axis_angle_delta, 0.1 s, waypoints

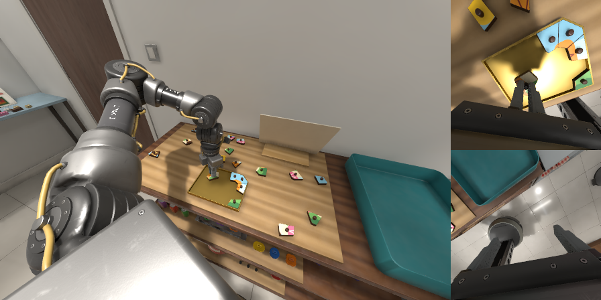R 421 -426 321, 0 0 -100, 0 -100 0, 110. L 410 381 80, 0 1 -100, -34 -94 -1, 10. Base. Head 41 39. Camera 115 56 566, 59 50 -64, 65 -76 0

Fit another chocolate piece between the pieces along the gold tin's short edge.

right position: 0.1 0.0 -0.1; rotation: 0.96 0.12 -0.25 0.1
left position: 0.4 -7.6 -0.2; rotation: -0.06 -0.03 -1.00 11.0; gripper: 0.8
base: 0.0 0.0 0.0
head: -0.5 0.1
